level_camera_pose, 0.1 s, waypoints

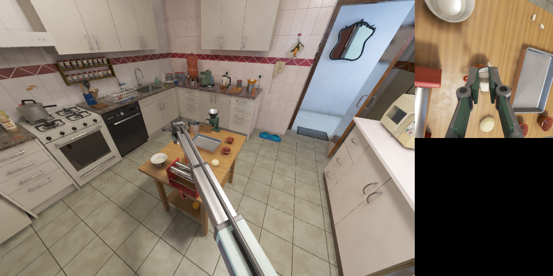R -243 641 861, -23 88 42, 22 -37 90, 13. Base. Camera 913, 0 58 82, 100 0 0
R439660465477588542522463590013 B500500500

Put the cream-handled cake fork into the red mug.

R445662482462584538554487583000 B501500500
